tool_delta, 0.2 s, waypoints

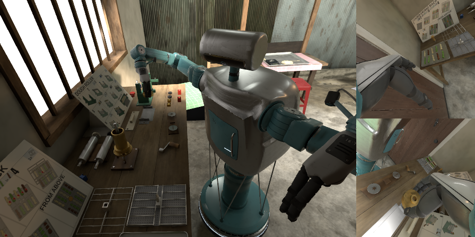R -195 468 962, 0 100 2, 22 2 -98, 52, tips 15 13 124, 21 80 126, 4 80 125. L 228 336 216, 0 100 0, 88 0 47, 96, tips 15 12 123, 21 -106 124, 4 -106 125. Base. Camera 642, -3 56 83, 100 6 0

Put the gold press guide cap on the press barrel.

R455591475500499473485t501517498i500489499m500495499 L500500500 B501501500
